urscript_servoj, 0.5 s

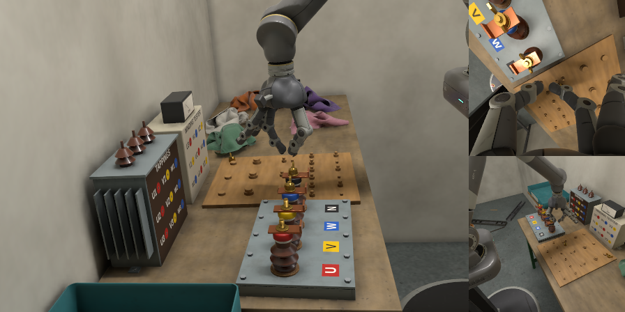R joints -35 33 -25 103 4 55 22, 583 151 171, 0 0 -100, 82 -57 0, 9, tips 0 -19 175, 30 120 161, 0 14 176, -30 124 158. Torso joints 797. Camera 546 1253 573, 14 -93 -35, -99 -11 -10
servoj([-0.6176, 0.5844, -0.4327, 1.7975, 0.0689, 0.9673, 0.3783])
rq_move(240)
set_thumb([0.000, -0.019, 0.175])
set_index([0.030, 0.120, 0.161])
set_middle([0.000, 0.014, 0.176])
set_ring([-0.030, 0.124, 0.158])
set_torso([0.797])

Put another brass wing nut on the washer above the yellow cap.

servoj([-0.3717, 0.6442, -0.3374, 1.8609, 0.1066, 0.8062, -0.0893])
rq_move(228)
set_thumb([0.000, -0.021, 0.176])
set_index([0.030, 0.125, 0.156])
set_middle([0.000, 0.019, 0.178])
set_ring([-0.030, 0.125, 0.157])
